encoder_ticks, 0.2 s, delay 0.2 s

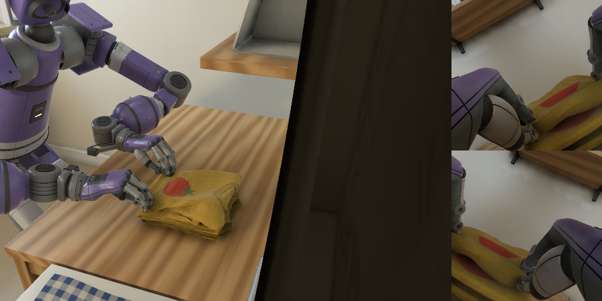R joints 58 70 -59 128 -41 -32 106, 517 -159 62, 64 33 -69, 67 21 72, 0, tips 16 39 125, 22 54 127, 7 54 127, -13 47 122. L joints 96 21 -105 123 -27 -103 102, 495 -32 62, 72 -10 -69, -70 -3 -72, 2, tips 16 -38 125, 22 -55 127, 5 -55 128, -13 -49 122. Torso joints 324. Base. Camera 942 -735 592, -32 81 -49, 92 39 3
2709,2842,1382,3504,1586,1678,3258,0,16,39,125,22,54,127,7,54,127,-13,47,122,3140,2288,848,3453,1742,874,3211,2,16,-38,125,22,-55,127,5,-55,128,-13,-49,122,324,0,0,2048

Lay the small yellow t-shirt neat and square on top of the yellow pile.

2703,2852,1385,3514,1583,1676,3262,0,21,78,104,19,29,114,5,40,119,-13,47,122,3138,2286,850,3463,1743,864,3205,0,20,-77,104,19,-29,114,5,-38,119,-13,-48,122,324,0,0,2048
